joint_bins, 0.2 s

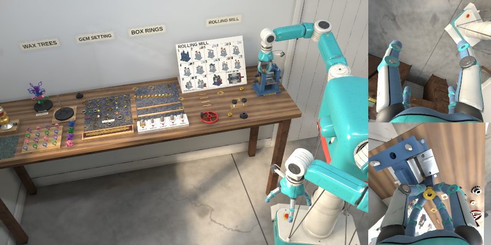R joints 80 103 -75 103 -73 89 156, 380 -513 172, -2 0 -100, 75 66 -1, 24, tips 0 -19 123, 18 0 123, 0 18 123, -19 0 123. L joints 124 104 -108 117 -68 92 -57, 347 431 227, 1 0 -100, 0 -100 0, 126, tips 0 73 123, 73 0 123, 0 -73 123, -73 0 123. Torso joints 416. Base. Camera 579 1159 1252, 13 -73 -67, -99 -13 -5

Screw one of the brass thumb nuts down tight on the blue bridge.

124 128 133 128 127 129 46 55 128 126 128 130 128 128 128 129 128 127 128 128 128 128 128 128 128 128 128 255 128 128 128 128 128 128 128 128 128 128 128 128 128 128 128 128
